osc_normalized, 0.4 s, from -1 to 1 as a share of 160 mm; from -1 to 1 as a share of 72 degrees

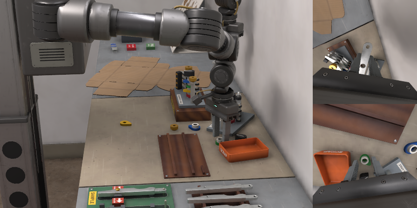R 539 -126 28, 0 0 -100, -45 89 0, 40. L 616 231 187, 0 0 -100, 81 -58 0, 23. Base. Camera 264 -1599 730, 5 93 -37, 100 -6 -2

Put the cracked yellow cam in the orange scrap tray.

[0.018, 0.042, 0.391, -0.002, -0.002, 0.093, 0.27, 0.000, 0.000, 0.000, 0.000, 0.000, 0.000, 0.76, 0.000, 0.000, 0.000]
